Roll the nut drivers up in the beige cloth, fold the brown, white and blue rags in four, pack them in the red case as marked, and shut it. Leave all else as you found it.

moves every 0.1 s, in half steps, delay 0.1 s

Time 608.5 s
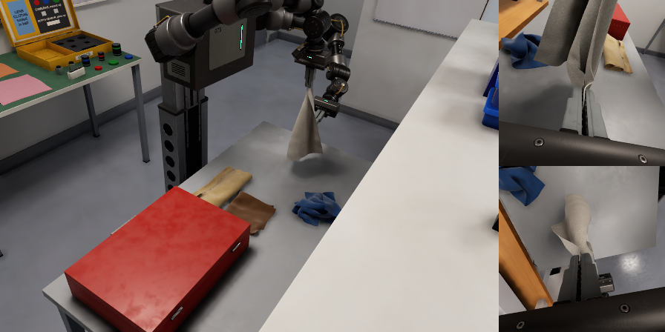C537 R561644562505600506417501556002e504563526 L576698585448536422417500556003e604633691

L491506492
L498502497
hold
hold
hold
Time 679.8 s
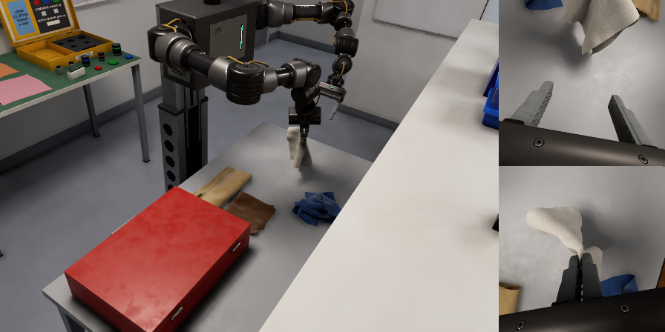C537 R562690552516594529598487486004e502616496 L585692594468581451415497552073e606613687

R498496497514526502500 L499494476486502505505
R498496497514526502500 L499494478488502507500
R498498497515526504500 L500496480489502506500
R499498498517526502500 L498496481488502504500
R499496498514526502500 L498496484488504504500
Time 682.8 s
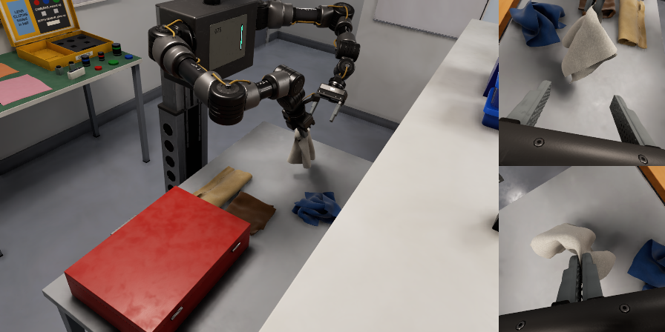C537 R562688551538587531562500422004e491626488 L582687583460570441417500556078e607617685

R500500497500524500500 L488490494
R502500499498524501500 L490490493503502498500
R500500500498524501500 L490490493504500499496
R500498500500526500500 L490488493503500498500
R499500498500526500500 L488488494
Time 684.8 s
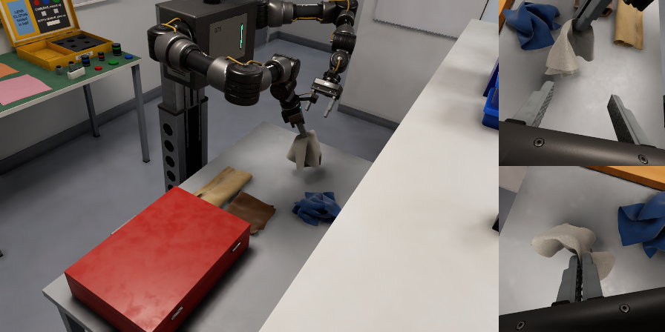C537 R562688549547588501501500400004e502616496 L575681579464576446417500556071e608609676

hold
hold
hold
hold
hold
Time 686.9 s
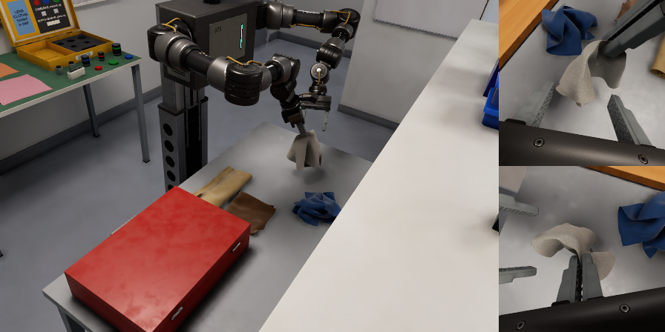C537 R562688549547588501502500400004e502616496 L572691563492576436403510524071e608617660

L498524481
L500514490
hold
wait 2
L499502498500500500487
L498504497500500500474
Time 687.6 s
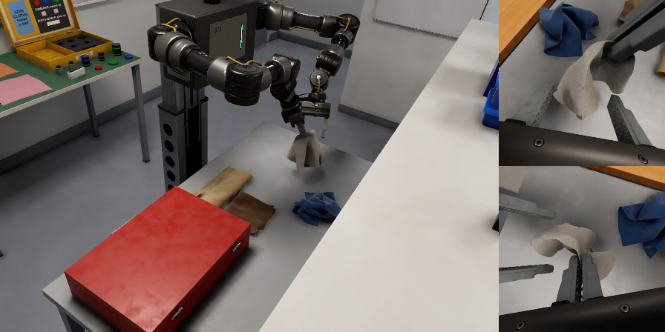C537 R562688549547588501502500400004e502616496 L572696560492576436403510524071e607621656

L498504497
L499504496
hold
L499500498498500501500
hold
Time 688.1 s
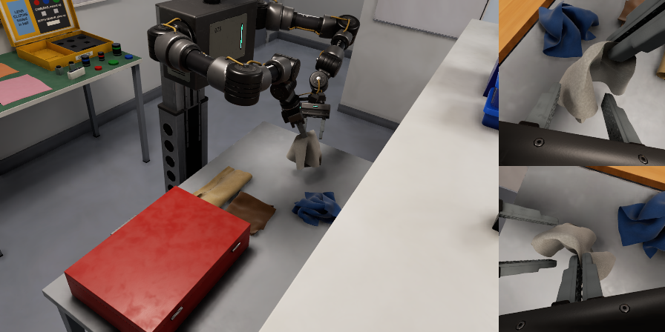C537 R562688549547588501502500400004e502616496 L572697559492576436403510524047e607622655

L498500501500500500491
hold
L500500500
hold
L500500500500500500490
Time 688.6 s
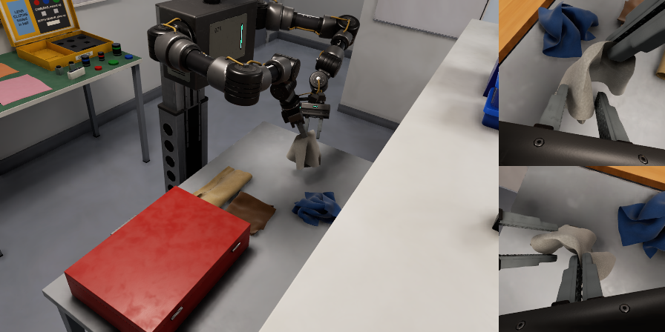C537 R562688549547588501502500400004e502616496 L571697559491576436403510524036e607622655

hold
hold
hold
L500500500500500500490
L500498500500500500490
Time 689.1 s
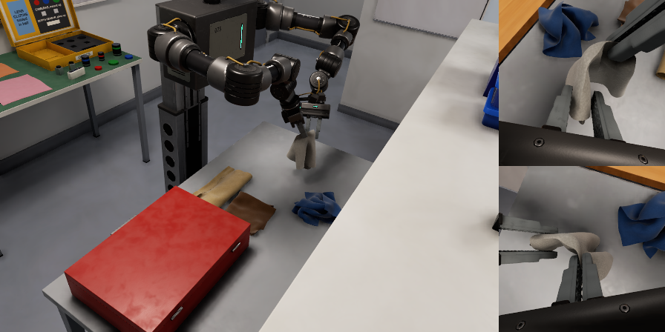C537 R562688549547588501502500400004e502616496 L572697559491576436403510524026e607622655

hold
hold
L500500500500500500493
hold
hold
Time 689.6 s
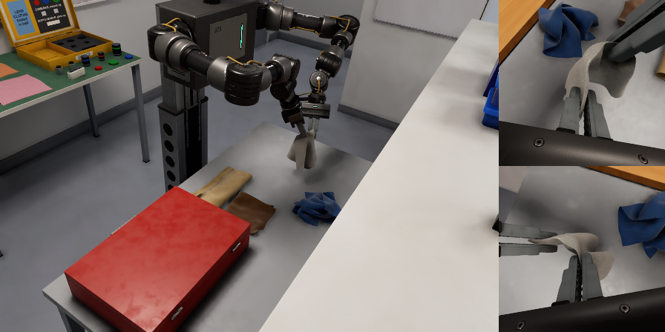C537 R562688549547588501502500400004e502616496 L572697559491576436403509524007e607622655

L498500501
L498500501500500500495
hold
hold
L500500500
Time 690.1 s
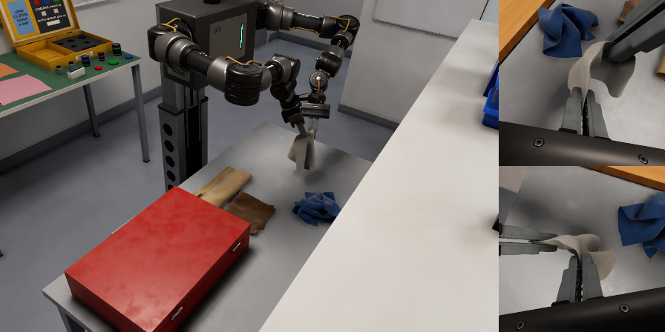C537 R562688549547588501502500400004e502616496 L571697559491576436403509524004e607622655

hold
hold
hold
hold
hold
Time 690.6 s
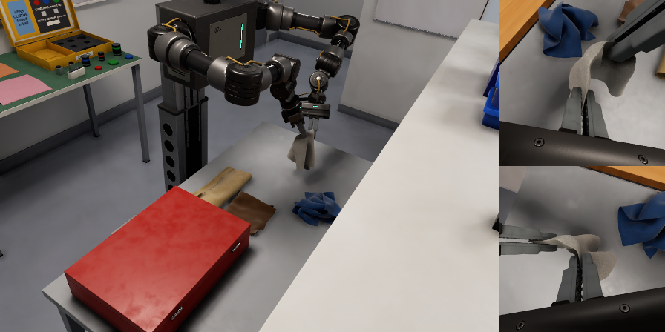C537 R562688549547588501502500400004e502616496 L572697559491576436403509524004e607622655

hold
hold
hold
hold
R500498500500498500500
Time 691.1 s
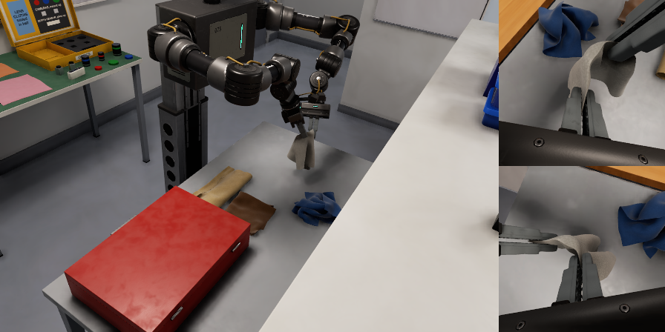C537 R562688549547588501502500400004e502616496 L572697559491576436403509524004e607622655

R500500500500490503500 L500498500504504499500
R500500500498482504500 L501498502507506500500
R499500498498476504500 L501498502509508498500
R500500497498476504500 L501498502510508497500
R502500499499476506500e494494492 L503496500510508497500
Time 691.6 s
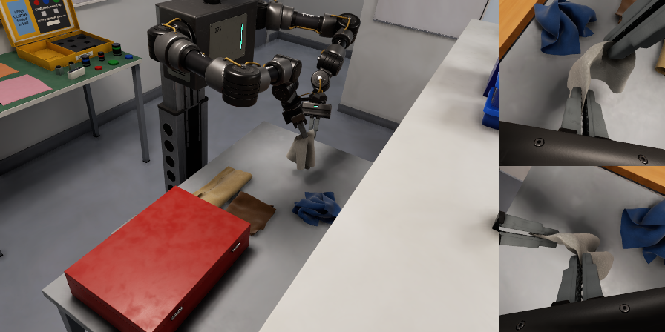C537 R562689549544589506515499401004e500616495 L572696560489579440405509529004e607620654

R502500499496476505500 L503494500510508497500
R502498496496476505500 L504494502510508497500
R502498496496476505500 L502494503512508499500
R502500493498476504500 L503494500510508500500
R501500494498474504500 L503494500509508498500
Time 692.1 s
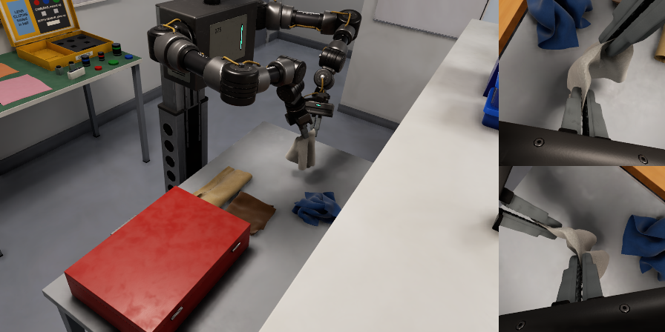C537 R563688548538592512536498407004e499615493 L573695560487585448407508536004e606615649

R504500495498476504500 L504494502510510497500e494474479
R503498498496476505500 L504492502510510497500
R502500496496476505500 L504492502512508499500
R502500496496474505500 L504494502512508499500
R502500496498476507500 L504496502510508497500
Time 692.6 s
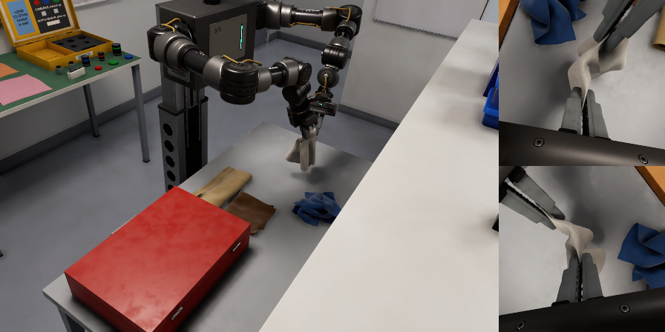C537 R564689547531593518555497417004e499614493 L574694560485589457410506544004e605609644

R501500494498476507500 L503494500509508498500
R501500494498476504500 L503494500509508498500
R502500496498476504500 L503494500510510497500
R500498497496476505500 L504496502510510497500
R500498497496474505500 L501496502510508500500
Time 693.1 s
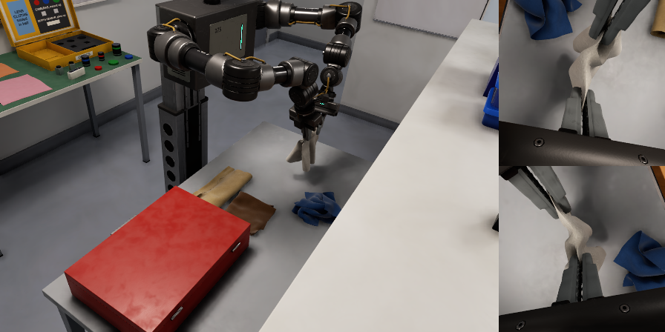C537 R564689546522595522572499430004e500612495 L575692561484593466414503551004e603605639

R499500498496474505500 L502498503510508500500
R499502498498478504500 L502498503509508498500
R499500498498486501500 L501498502506506498500
R500498500498494501500
hold
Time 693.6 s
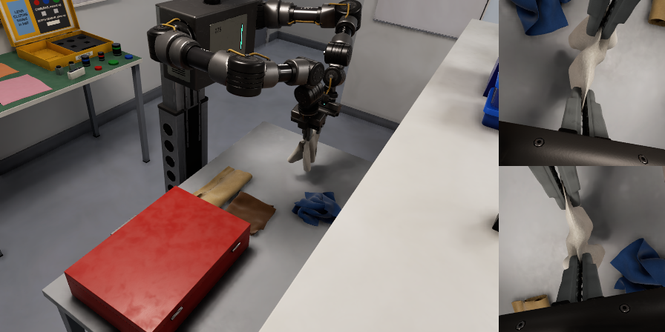C537 R564689545515596523583500444004e503610497 L575692561483595474417500556004e601603635

L498500501
R500500500
hold
hold
hold
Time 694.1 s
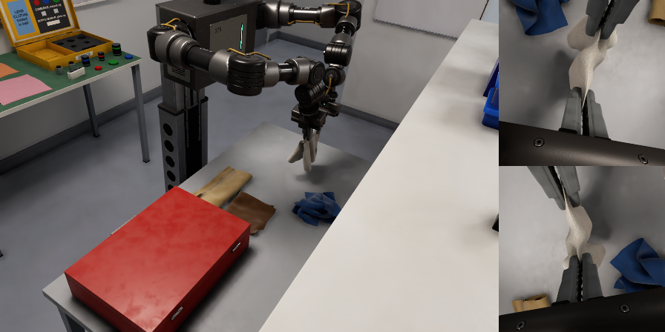C537 R564689545515596522583500444004e503609498 L575692561483595474417500556004e601603635

hold
hold
hold
R492500489e490492490 L493500490
R482500476 L486500478
R475500464 L478500467
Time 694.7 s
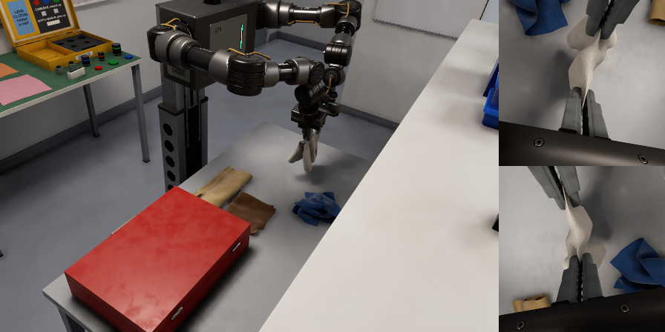C537 R564689545515596522583500444004e502609497 L575692561483595474417500556004e601603634

R472500459 L474500459
R471502454 L473502458
R471502454 L472502456
R470502453 L470502457
R470500453 L471502454
